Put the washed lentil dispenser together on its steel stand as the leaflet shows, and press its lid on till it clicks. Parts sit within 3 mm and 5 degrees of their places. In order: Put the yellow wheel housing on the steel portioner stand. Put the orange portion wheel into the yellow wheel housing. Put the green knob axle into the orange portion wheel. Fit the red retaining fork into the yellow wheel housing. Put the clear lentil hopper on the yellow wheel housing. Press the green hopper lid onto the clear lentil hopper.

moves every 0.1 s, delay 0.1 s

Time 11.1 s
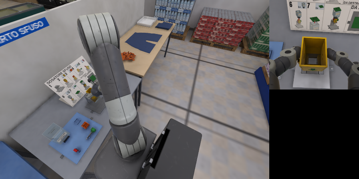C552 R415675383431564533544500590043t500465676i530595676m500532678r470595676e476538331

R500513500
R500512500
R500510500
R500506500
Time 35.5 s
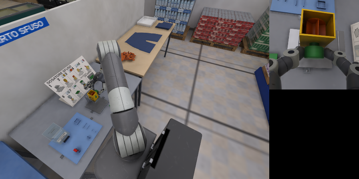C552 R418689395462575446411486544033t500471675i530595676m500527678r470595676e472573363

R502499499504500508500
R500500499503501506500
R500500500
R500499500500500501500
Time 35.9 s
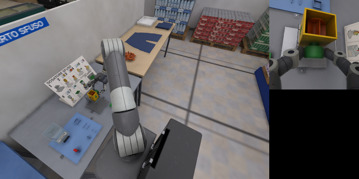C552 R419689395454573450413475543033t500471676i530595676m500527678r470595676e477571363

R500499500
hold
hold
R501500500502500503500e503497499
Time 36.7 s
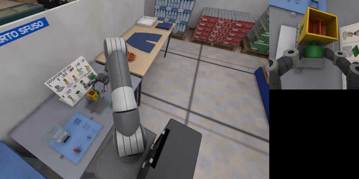C552 R419689395446570453417463541033t500471676i530595676m500527678r470595676e481570363

R500500500501500502500
hold
hold
R500499500497500494500
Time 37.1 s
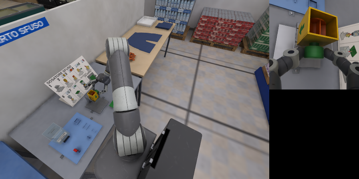C552 R419689395445570454417461541033t500471676i530595676m500527678r470595676e482570363

R499499500494500488500
R497500500493500487500
R498500501494500488500
R499499501497500492500
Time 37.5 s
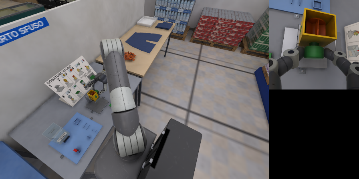C552 R419689395456573448413478544033t500471676i530595676m500527678r470595676e476571363

hold
hold
hold
Rt500495500i500497501m500504500r500497501
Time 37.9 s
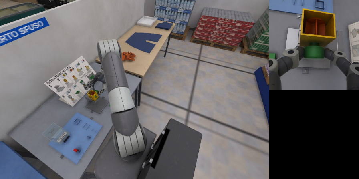C552 R418689395459575447412483544033t500471676i530595676m500527678r470595676e472572363

Rt500492500r500498501
Ri500496501m500503499
Rt500495500i500497501m500504500r500498500
Rt500499500i500497501r500499500
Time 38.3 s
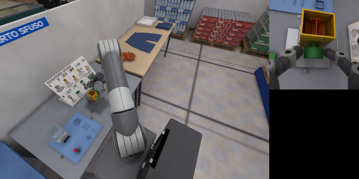C552 R418689395459575447412483544042t500464676i530591677m500530677r470593677e472572363

Rt500502500i500497501r500499500
Rr500498501
Ri500498500
Ri500498500
Ri500498500r500499500
Ri500497501
Ri500497501
R500498500r500499500
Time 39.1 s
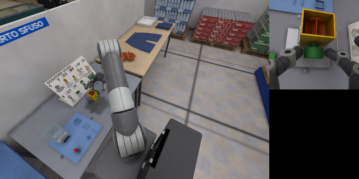C552 R418689395459575447412483544043t500466676i530585678m500532678r470589678e472572363

R501488501i500498500r500498500
R501475501500500499500
R501461498503500497500i500498500r500498500
R501453493506500496500i500498500r500497500
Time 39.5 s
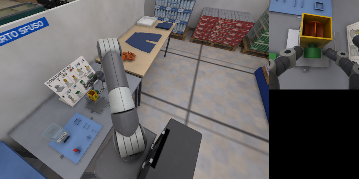C552 R419683396460575447412483544044t500465676i530583679m500533678r470587678e473569361

R500457481507500495500i500498500
R499468469507500494500i500498500r500497501
R498484457506500494500i500497500r500496501
R497496449506500494500
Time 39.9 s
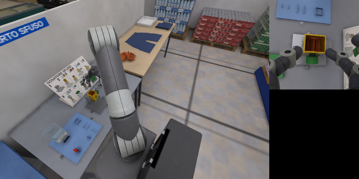C552 R419665386466584457411485543044t500465676i530580679m500533678r470584678e473546341

R498504446506500494500i500497500
R498507446505500495500i500497500r500498500
R497508446505500495500r500498500
R497508446505500495500i500497500r500498500
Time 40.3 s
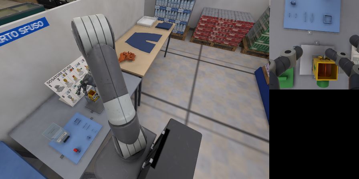C552 R418667365471589464410488543044t500465676i530576679m500533678r470581679e473537328

R497508446505500495500i500497500r500498500
R497509446505500496500r500498500
R496510446506500496500i500497500r500498500
R494511446506500495500r500498500
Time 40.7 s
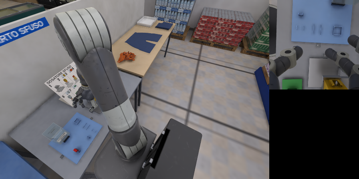C552 R417671342478593472410491542044t500465676i530573679m500533678r470578679e473530313

R492513447506500495500i500497500r500498500
R490515449505500495500r500498500
R487517451505500495500i500498500r500498500
R485519451506500496500i500498500r500498500
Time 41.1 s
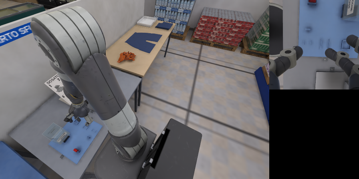C552 R414677319485597480409494542044t500465676i530570679m500533678r470575679e470528302

R483521452506501496500i500498500r500498500
R481523454506501496500i500498500r500498500e466511488
R478525458506500496500i500498500r500498500e461515489
R477528462505501496500r500498500e458519483
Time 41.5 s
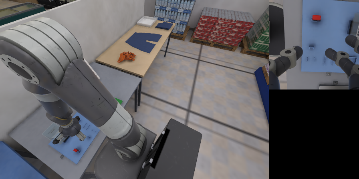C552 R407687298492599490409497542044t500465676i530568679m500533678r470573679e458531296

R480531469505501496500r500498500e458522477
R485531479505500497500r500498500
R491527489504500498500r500498500
R496521496503501499500
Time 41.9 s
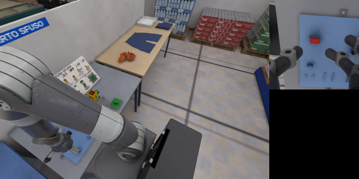C552 R399700284498600498409500542044t500465676i530567679m500533678r470571679e440541287

R498511499r500498500
R500503500500500500500
hold
Rr500498499
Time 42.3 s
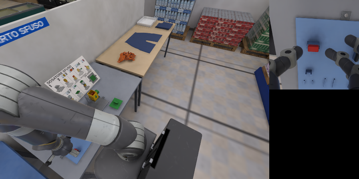C552 R397706283500600500410500543044t500465676i530567679m500533678r470569679e434545283

R500501500r500498499
R500508500
R501515501r500499500
R501518501500501500500
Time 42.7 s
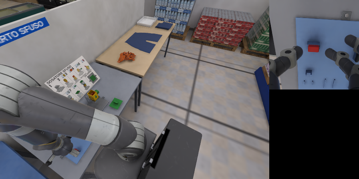C552 R397707283500600500410500543044t500465676i530567679m500533678r470567678e432546283

R500516500
R500509500
hold
hold
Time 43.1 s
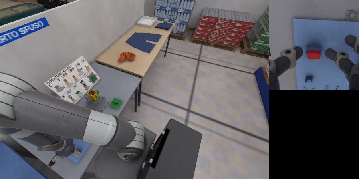C552 R397714283500600500410500544044t500465676i530567679m500533678r470566678e428551283

hold
R500500500t500511500m500493501
Rt500512500m500494502
Rm500494501
Rm500492500
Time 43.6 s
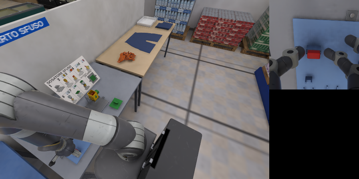C552 R397714283500600500410500544031t500474676i530567679m500528679r470566678e428551283

Rm500491499
Rt500503500m500491499
Rt500504500m500491499
Rt500505500m500490499
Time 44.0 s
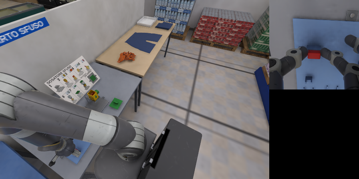C552 R397714283500600500410500544022t500476676i530567679m500522679r470566678e428551283

Rt500507499m500489497
Rt500508498m500487496
Rt500509497m500486495
Rt500510495
R500498500
R500488500
